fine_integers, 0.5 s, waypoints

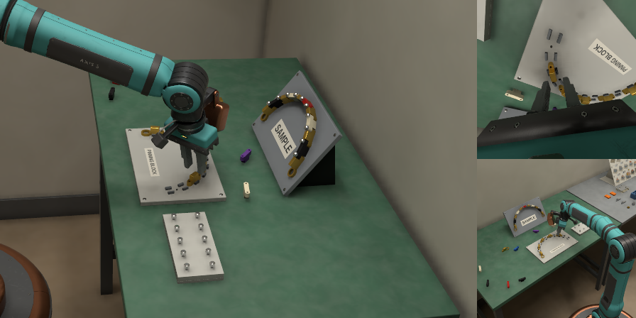R 637 53 53, 12 22 -97, -87 49 0, 26. Camera 738 -1436 1027, 0 84 -54, 99 6 9
63728,5274,5319,-14780,25154,1894,2630

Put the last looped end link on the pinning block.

65218,24400,6885,-20554,22459,1334,2630
